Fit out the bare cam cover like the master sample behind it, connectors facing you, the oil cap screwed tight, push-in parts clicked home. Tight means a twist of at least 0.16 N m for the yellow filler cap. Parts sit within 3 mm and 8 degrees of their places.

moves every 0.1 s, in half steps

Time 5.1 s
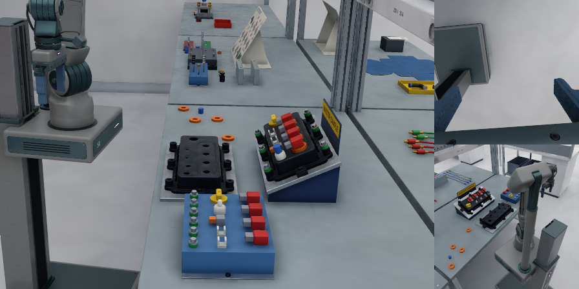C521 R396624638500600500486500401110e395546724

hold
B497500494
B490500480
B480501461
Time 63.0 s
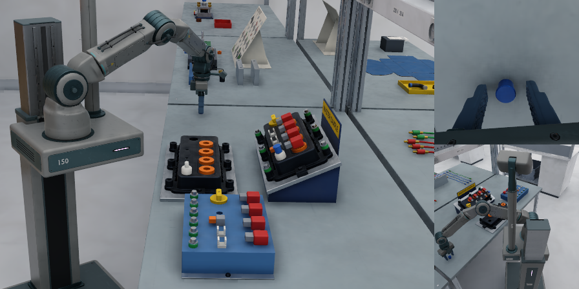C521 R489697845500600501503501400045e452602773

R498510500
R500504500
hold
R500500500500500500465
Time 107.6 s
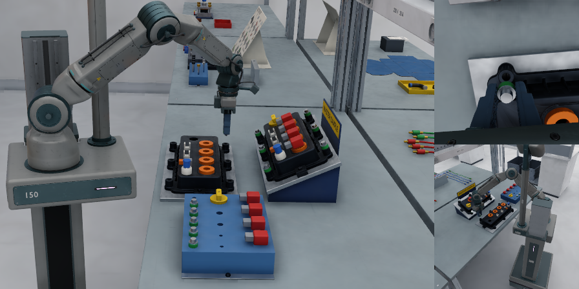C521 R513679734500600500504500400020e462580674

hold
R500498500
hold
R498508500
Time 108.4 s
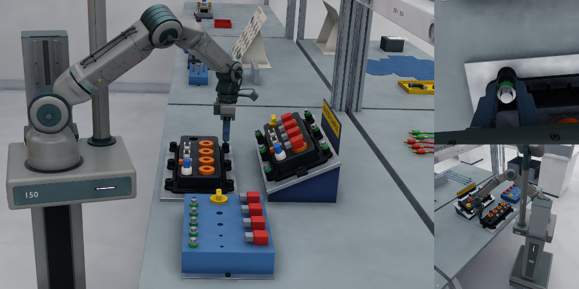C521 R513686734500600500504500400020e463582675

R500526500
R500524500
R498522500
R498524500
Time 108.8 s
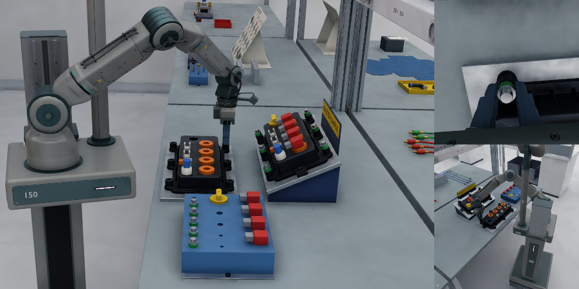C521 R513689734501600501504501400020e464584676

R498526500
hold
hold
R498512500
R498502500500500502513
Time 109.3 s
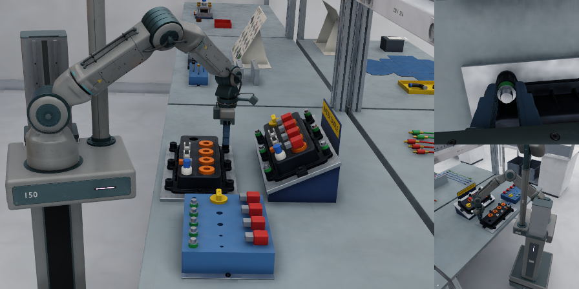C521 R513689734500600501504501400020e464584676

R498500500
hold
R500498500
R500494500
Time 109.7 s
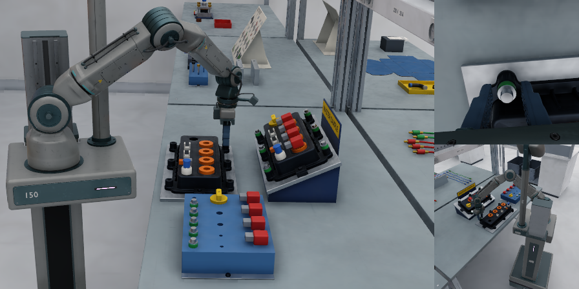C521 R513689734500600500504500400033e464584676

R500480500
R498462496500500500503
R496446479e483470474
R493444459e478462459
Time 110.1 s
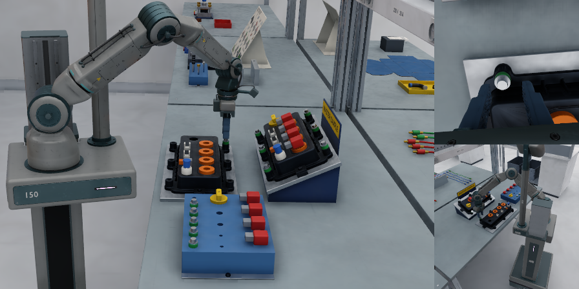C521 R512680731500600500504500400036e462580674

R488456426
R483474401
R480488389
R481496387
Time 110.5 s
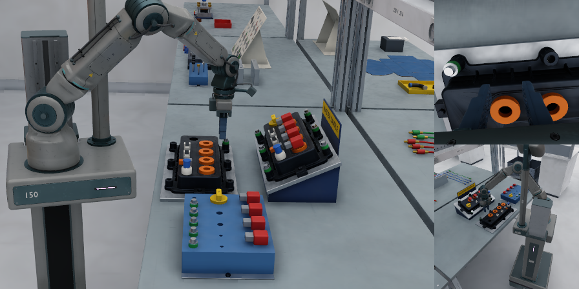C521 R509675710500600501504501400036e455571661

R481498387
R479498387
R479498387
R480498389
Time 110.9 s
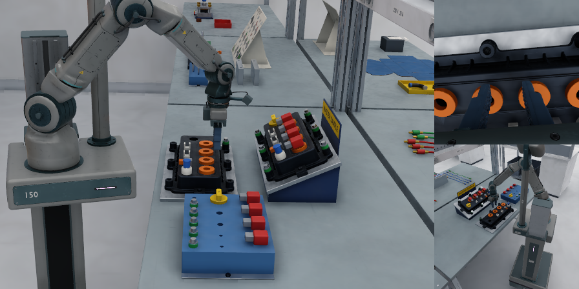C521 R505675686500600501504501400036e447564648

R480498389
R481498387
R481498387
R481498387e463490450
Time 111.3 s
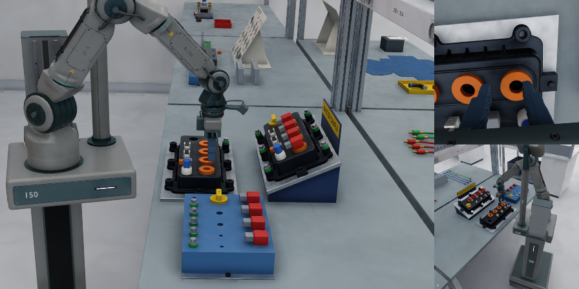C521 R501675662500600500504500400036e439560638

R480498389e465492450
R481498387
R481498387
R480498389
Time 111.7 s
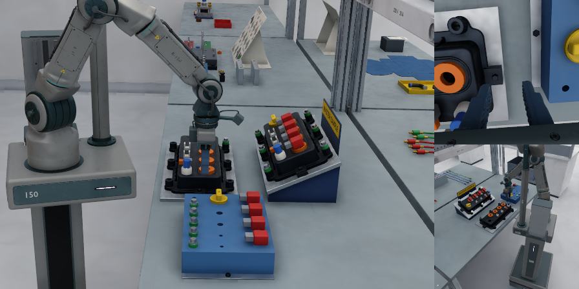C521 R497674638500600500504500400036e431558628

R480500389
R480500389
R482502391
R483502401
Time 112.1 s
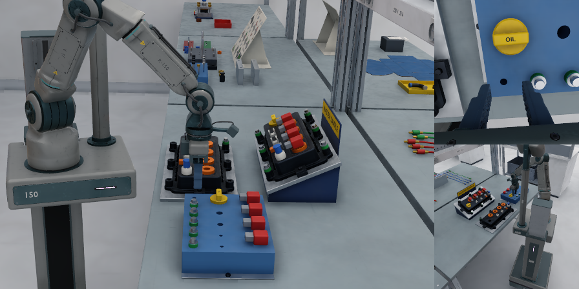C521 R493674615500600500504500400036e426559619

R486506428
R491508455
R496506479
hold
